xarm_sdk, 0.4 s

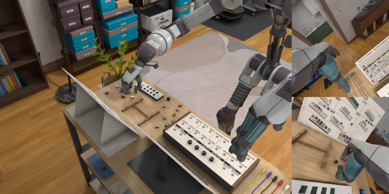R 709 -298 32, 0 1 -100, 100 -1 0, 13, tips 24 33 133, 26 78 135, 8 54 93. L 771 487 483, 0 0 -100, -100 0 0, 119, tips 22 14 152, 30 -130 154, 6 -130 154. Base. Camera 1186 668 936, -38 -65 -66, -86 52 -1
right.set_servo_cartesian([708.9, -298.2, 32.3, -180.0, -0.5, 89.2])
right.set_gripper_position(89)
right.move_thumb(24.0, 33.3, 133.3)
right.move_index(26.2, 78.3, 135.1)
right.move_middle(8.0, 54.2, 92.5)
left.set_servo_cartesian([770.6, 487.2, 483.1, -180.0, 0.0, -90.1])
left.set_gripper_position(850)
left.move_thumb(21.5, 13.5, 151.9)
left.move_index(29.9, -129.7, 153.6)
left.move_middle(5.8, -130.2, 154.5)
base.move(0.0, 0.0, 0.0)

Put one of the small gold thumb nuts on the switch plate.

right.set_servo_cartesian([711.2, -299.2, 29.7, -180.2, -0.4, 89.2])
right.set_gripper_position(63)
right.move_thumb(24.0, 35.9, 133.0)
right.move_index(26.3, 77.4, 134.6)
right.move_middle(8.0, 54.3, 92.5)
left.set_servo_cartesian([770.7, 487.4, 482.9, -180.0, 0.0, -90.1])
base.move(0.0, 0.1, 0.0)
